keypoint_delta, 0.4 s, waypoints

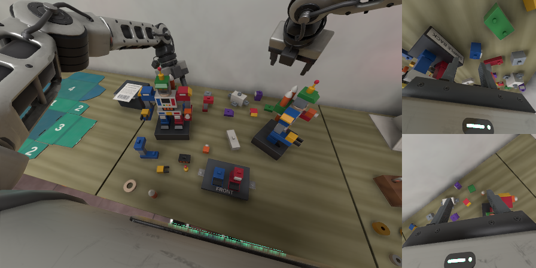R 259 210 405, 38 79 48, 78 0 -63, 79. L -82 370 466, 27 91 -31, 75 0 66, 47. Base. Head 12 54. Camera 454, 0 81 59, 100 0 0

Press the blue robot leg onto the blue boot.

R500500500500500500500500500 L513515498503500518516500505 B500500500
